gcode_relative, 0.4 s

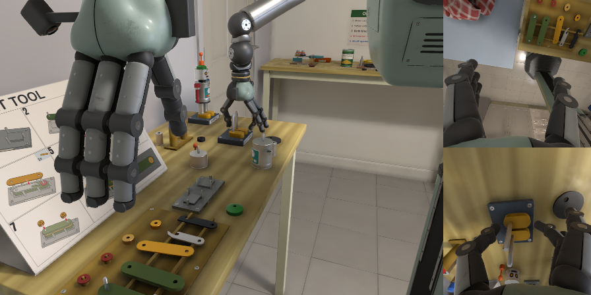R 462 -348 903, 0 0 -100, -99 10 -1, 59, tips 0 -39 145, 23 84 142, 0 38 147, -23 84 142. L 357 431 1147, 0 0 -100, 0 -100 0, 126, tips 0 76 145, 23 -74 147, 0 -74 147, -23 -74 147. Base. Camera 201 685 1269, 28 -88 -39, -96 -30 -1

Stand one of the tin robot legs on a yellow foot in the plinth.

T1 G91 G1 X-10.4 Y9.7 Z66.0 A-0.1 B0.2 C-0.5 S65.0
T1 M100 (index) 0.0 7.2 -5.9
T1 M100 (ring) 0.0 7.2 -5.9
